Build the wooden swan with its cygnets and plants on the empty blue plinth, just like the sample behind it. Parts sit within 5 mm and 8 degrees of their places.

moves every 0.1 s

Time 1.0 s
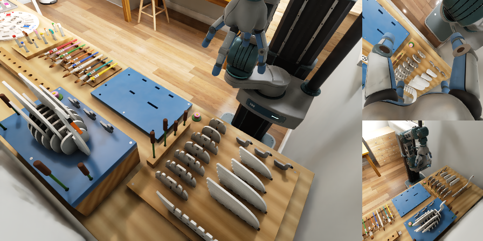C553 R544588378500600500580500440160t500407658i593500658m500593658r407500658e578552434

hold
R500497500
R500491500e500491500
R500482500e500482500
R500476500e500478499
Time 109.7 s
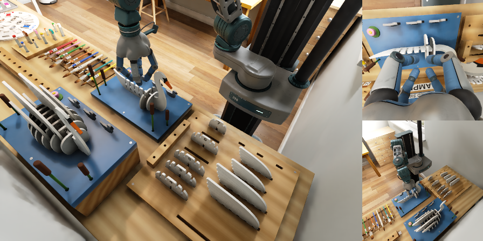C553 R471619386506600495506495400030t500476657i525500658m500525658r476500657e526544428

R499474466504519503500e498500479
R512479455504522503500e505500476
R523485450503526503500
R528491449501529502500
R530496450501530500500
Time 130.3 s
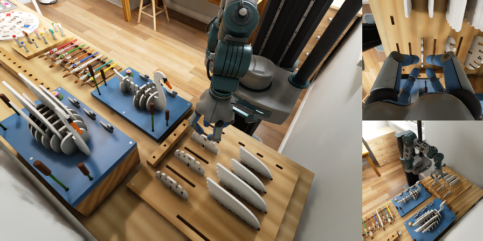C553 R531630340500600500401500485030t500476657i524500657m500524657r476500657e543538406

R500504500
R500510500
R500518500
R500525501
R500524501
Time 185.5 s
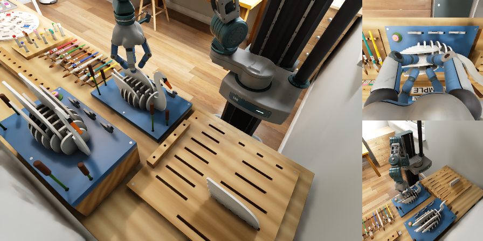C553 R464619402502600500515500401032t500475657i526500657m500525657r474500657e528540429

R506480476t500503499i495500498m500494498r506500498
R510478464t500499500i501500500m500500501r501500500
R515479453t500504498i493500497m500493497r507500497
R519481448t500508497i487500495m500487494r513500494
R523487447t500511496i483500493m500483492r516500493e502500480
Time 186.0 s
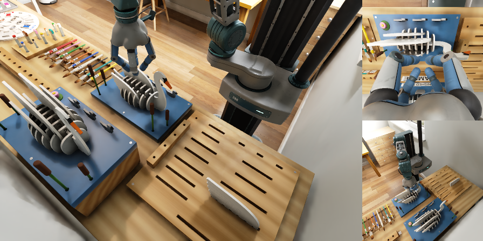C553 R471608382502600500515500401021t500478655i520500655m500519655r481500655e530539421

R526493448500500500500i488500494m500488494e502501480
R530499449t500493504i511500505m500512505r488500505e504500480
R532504450500500501500r486500506e506499480
R534508452
R536510454
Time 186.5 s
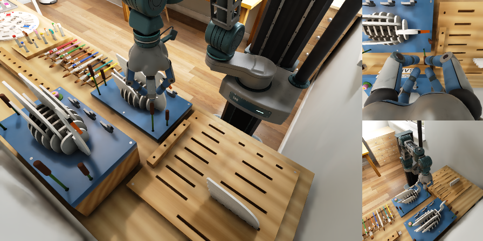C553 R487608355501600501515501401027t500476657i523500657m500523656r477500657e532539410

R537511454m500502501
R538512455
R538512456499500501500
R538512456
R538512456
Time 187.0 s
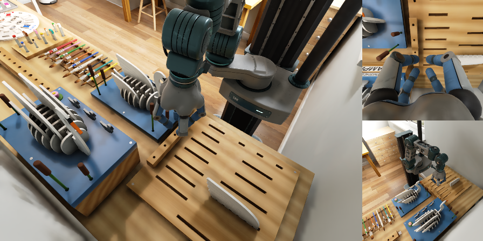C553 R508614331500600500514500401030t500476658i525500657m500525657r476500657e536539396

R538513456
R538513456e506510466
R539512456e508511464
R539512456e510512462
R538511455
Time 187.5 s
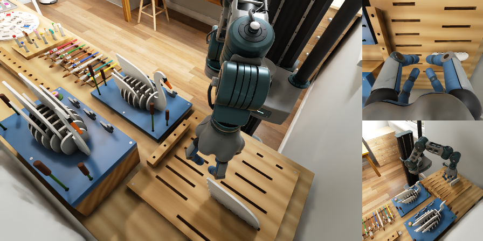C553 R529621307500600500514500401030t500476658i525500657m500525657r476500657e540544377

R535511458
R532510463
R524509472
R516507481
R507504491
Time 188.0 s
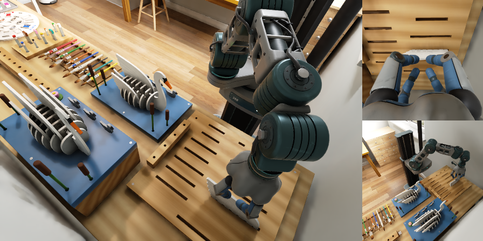C553 R545626289500600500515500401030t500476658i525500657m500525657r476500657e547550361

R502501497
R500499500500499500500
hold
hold
R500508501
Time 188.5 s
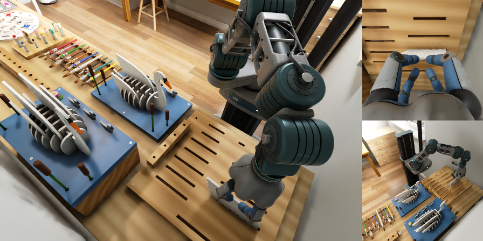C553 R545626289500600500515500401030t500476658i525500657m500525657r476500657e547550360

R501517501
R501526501
R501529501
R501522501
R501512501t500506500i494500500m500494500r505500500
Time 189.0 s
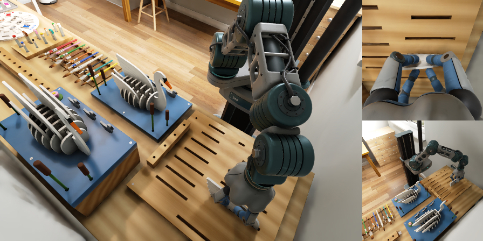C553 R546638289500600500515500401030t500476658i525500657m500525657r476500657e547553358

R500505500i495500500m500495500
Rt500505498i493500497m500493497r507500497
Rt500505500i496500500m500496500r504500500
Rt500505500i496500500m500496500r504500500
Rt500503501r502500502
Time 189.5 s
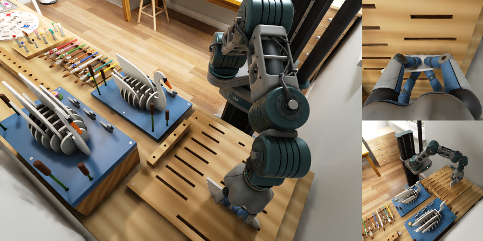C553 R546640289500600500515500401015t500484658i517500657m500518657r482500657e547553358

Ri496500501m500496501r503500501
Rt500502499i499500499m500498499r502500499
Rt500508496i491500495m500490495r510500494
Rt500513492i483500489m500483489r518500489
R500498500t500515492i480500488m500480488r520500488
R500491500
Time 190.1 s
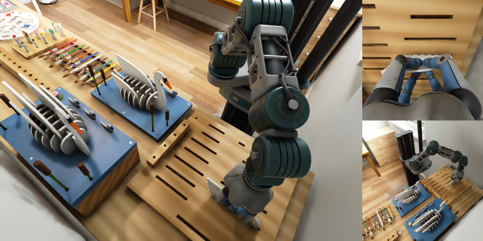C553 R546639289500600500515500401008t500487656i513500655m500514656r486500656e547553358

R499485501t500513493i483500490
R495484507
R490485515
R483482527
R477479536e490486537
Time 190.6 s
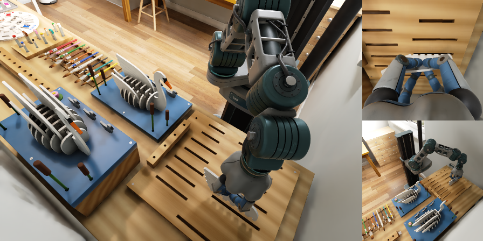C553 R541631295500600500515500401008t500487656i513500655m500514656r486500656e545548365

R474475542e489487542
R473473545
R474471545
R475471545
R474472545
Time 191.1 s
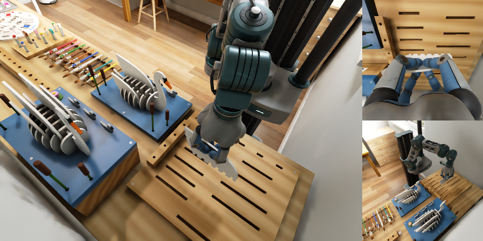C553 R527617319500600499515499401008t500487656i513500655m500514656r486500656e540540389

R473473546
R470476546
R467479545
R465484545
R464488545
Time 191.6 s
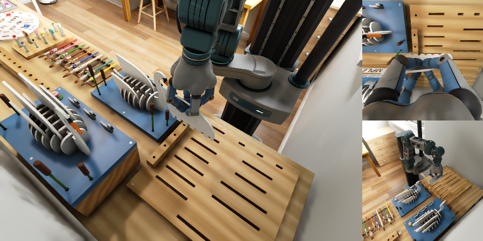C553 R510605343500600500515500401008t500487656i513500655m500514656r486500656e540536409

R462491544
R461493544
R460497543
R459500543
R459502542e489505512
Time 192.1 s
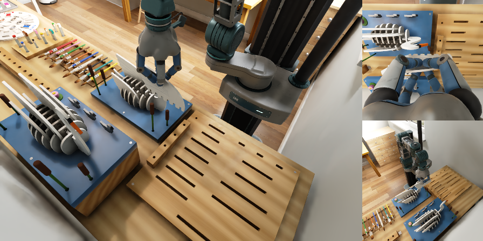C553 R488602367500600500516500401008t500487656i513500655m500514656r486500656e538536419

R458504541
R458508541
R458511539
R461514536i484500491m500481488
R466516532
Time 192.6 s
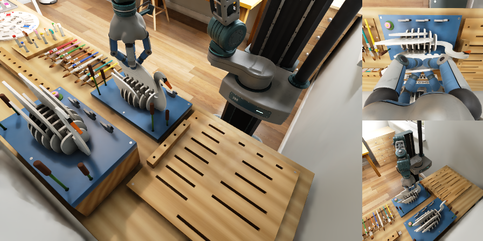C553 R466606388500600500516500401008t500487656i513500655m500514656r486500656e529539424

R476517522
R486515512
R495509504
R499503501
R500500499500500500500
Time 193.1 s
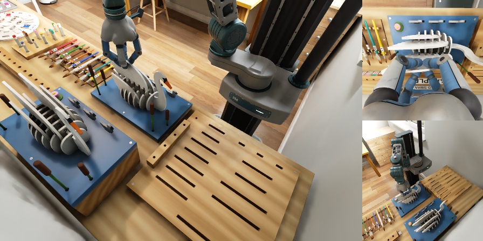C553 R459613395500600500515500401008t500487656i513500655m500514656r486500656e524541425

hold
hold
hold
hold
R500504499500501501500
R500509499501502501500
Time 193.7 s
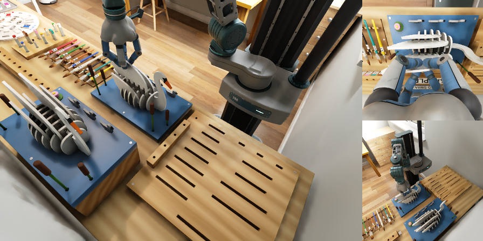C553 R459613395500600500515500401008t500487656i513500655m500514656r486500656e524541424

R500512499501501501500
R500513500
R500512501
R500512500i484499491r519499488
R500513499
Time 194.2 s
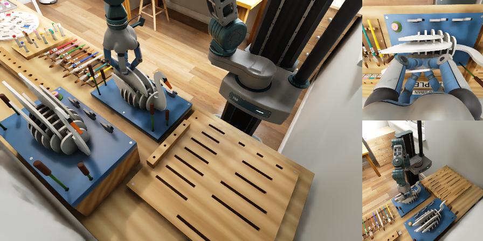C553 R458620395499600501514501401008t500487656i513500655m500514656r486500656e524542424

R500512500
R500510501
R500508500
hold
hold
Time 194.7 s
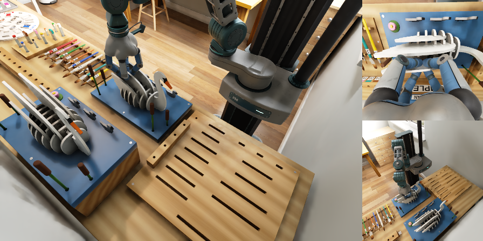C553 R458625395499600501514501401008t500487656i513500655m500514656r486500656e523543424

hold
Rt500509495i488499494m500485492r515499492
Rt500503498i496500498m500495497r505500497
Rt500499500i501500500m500501500r499500500
Rt500497500i503500500m500503500r497500500
Rt500495500i505500500m500505500r495500500
Rt500490500i509500500m500509500r491500500
Rt500490501i511500501m500510501r490500501
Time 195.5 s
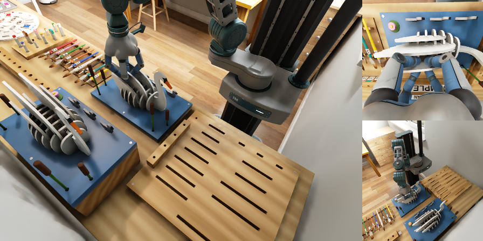C553 R458625395499600501514501401024t500479656i521500656m500521656r479500656e523543424

Rt500494501i506500501m500505501r495500501
R500499500i502500501
R500492500
R500483501
R501472505
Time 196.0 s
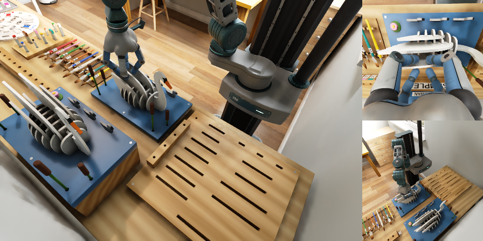C553 R458620395499600501514501401031t500475657i525500657m500525657r475500657e523542424

R500464512t500493500i507500500m500507500r493500500
R502462525t500482500i519500500m500518500r482500500
R504464536499499499500e510496520
R506470540r488500500e511497523
R508476539i505500500
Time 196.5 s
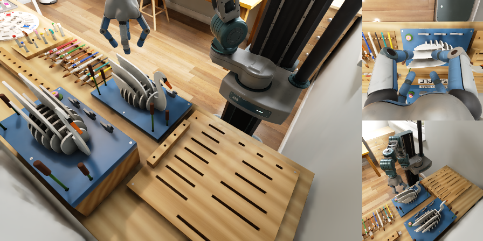C553 R460602411499600500515500401065t500458657i542500657m500541657r458500657e529539432

R507483529500500499500
R505489520
R502495510
hold
hold
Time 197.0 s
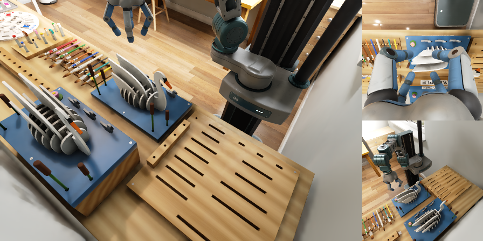C553 R462597418500600500515500401066t500457657i543500657m500542657r457500657e532538436

hold
hold
hold
hold
hold
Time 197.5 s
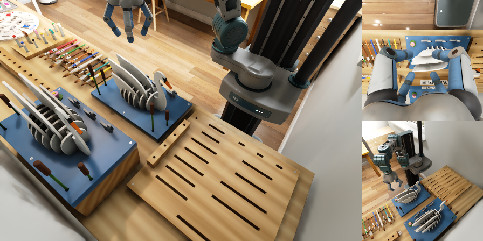C553 R462597418500600500515500401066t500457657i543500657m500542657r457500657e532538436

hold
hold
hold
hold
hold
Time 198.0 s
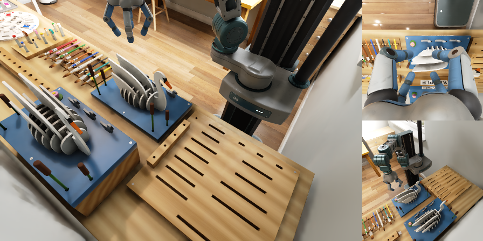C553 R462597418500600500515500401066t500457657i543500657m500542657r457500657e532538436

done
